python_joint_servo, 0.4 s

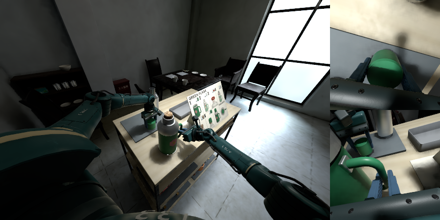R joints 62 -11 -85 38 -65 25 -59, 564 236 947, 26 83 -49, 95 -30 -1, 13. L joints 77 50 -99 54 94 -69 -100, 541 453 911, 0 0 -100, -97 25 0, 65. Torso joints 502. Base. Head 33 35. Camera 103 48 1447, 69 45 -58, 55 -84 0
right.servo_j([1.077, -0.196, -1.477, 0.656, -1.138, 0.430, -1.024])
right.gripper.move(0.013)
left.servo_j([1.338, 0.865, -1.734, 0.939, 1.648, -1.207, -1.748])
left.gripper.move(0.065)
torso.move(0.502)
base.move(0.000, 0.000, 0.000)
head.move(0.577, 0.613)

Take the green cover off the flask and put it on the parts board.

right.servo_j([1.076, -0.196, -1.476, 0.656, -1.137, 0.431, -1.025])
right.gripper.move(0.000)
left.servo_j([1.311, 0.847, -1.728, 0.907, 1.649, -1.188, -1.761])
left.gripper.move(0.056)
